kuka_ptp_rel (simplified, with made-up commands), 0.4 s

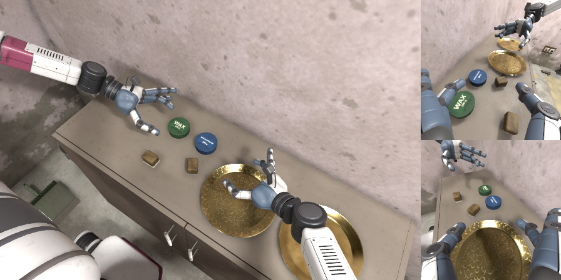R joints 118 66 43 103 -3 -30 -13, 571 -227 143, 34 82 -46, 93 -37 3, 94, tips 0 -57 145, 23 100 131, 0 55 146, -23 100 131. L joints 114 45 47 101 21 -25 -22, 585 73 161, 22 -89 -40, -96 -27 8, 93, tips 0 56 145, 23 -103 129, 0 -55 147, -23 -103 129. Torso joints 187. Camera 231 -312 837, 46 27 -84, 55 -84 3

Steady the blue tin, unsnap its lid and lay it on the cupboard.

R: PTP_REL {A1 -3.76, A2 -21.61, A3 0.21, A4 -17.04, A5 -1.46, A6 -9.09, A7 2.15}
R: GRIP(94.4)
L: PTP_REL {A1 -4.24, A2 -17.87, A3 -2.20, A4 -18.69, A5 -2.09, A6 -5.06, A7 3.75}
L: GRIP(95.0)
L: SET_index({index_x 0.0, index_y -1.2, index_z 0.1})
L: SET_ring({ring_x 0.0, ring_y -1.2, ring_z 0.1})
